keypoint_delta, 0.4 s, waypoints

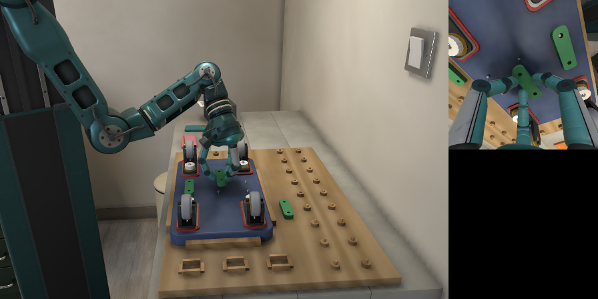R -7 444 871, 0 100 0, -55 0 83, 22, tips 0 -18 150, 22 13 152, -12 7 149. Base. Camera 1323, -1 40 92, 100 1 0

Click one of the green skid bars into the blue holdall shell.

R502501498487501512504500488t500508496i482489491m507495496 B500500500
